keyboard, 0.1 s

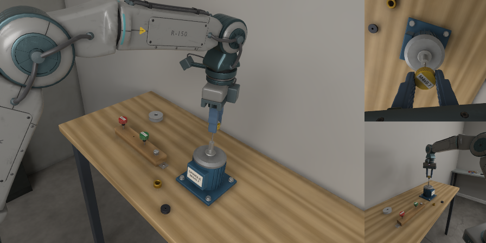R 102 369 551, 3 100 0, 40 -1 91, 28. Base. Camera 1437, 3 55 83, 100 -5 0

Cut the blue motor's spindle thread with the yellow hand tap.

> e13 x28
